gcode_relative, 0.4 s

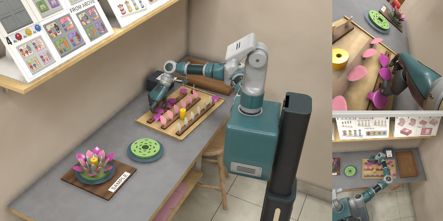R 521 -435 24, 5 -1 -100, 40 92 1, 29, tips 16 16 107, 16 78 107, 6 44 75, -10 40 66, -21 39 59. Base. Camera -10 1113 1125, 25 -79 -56, -95 -30 0

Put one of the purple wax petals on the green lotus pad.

G91 G1 X0.3 Y0.0 Z-4.8 A0.0 B0.0 C0.0 S29.4
